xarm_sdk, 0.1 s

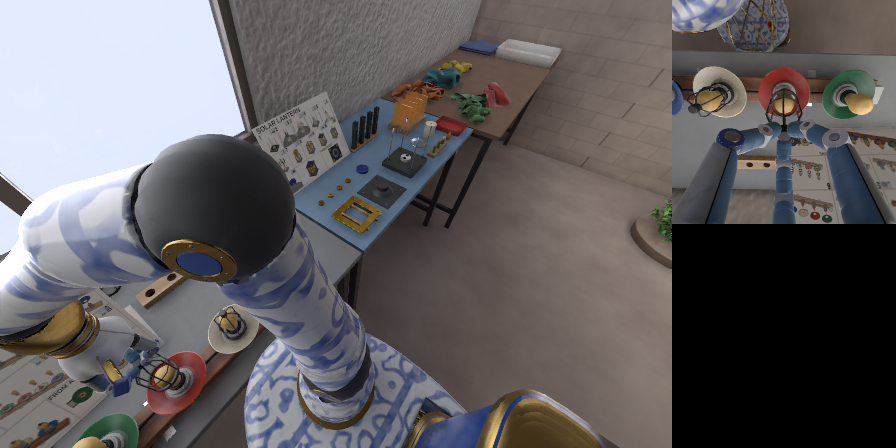R 354 217 1065, 1 0 -100, 49 87 0, 10, tips 0 -12 146, 11 6 146, -12 7 146. Base. Camera -12 90 1602, 41 -51 -76, -78 -62 0
arm.set_servo_cartesian([353.6, 216.5, 1064.7, 179.8, 0.7, 150.4])
arm.set_gripper_position(61)
arm.move_thumb(0.0, -12.4, 146.1)
arm.move_index(11.2, 6.4, 145.7)
arm.move_middle(-12.2, 7.1, 145.9)
base.move(0.0, 0.0, 0.0)

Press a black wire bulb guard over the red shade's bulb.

arm.set_servo_cartesian([353.5, 216.7, 1034.3, 179.6, 0.8, 150.4])
arm.set_gripper_position(0)
arm.move_thumb(0.0, -1.9, 140.6)
arm.move_index(-0.8, -0.1, 138.7)
arm.move_middle(1.3, -2.5, 137.4)
base.move(0.0, -0.1, 0.0)
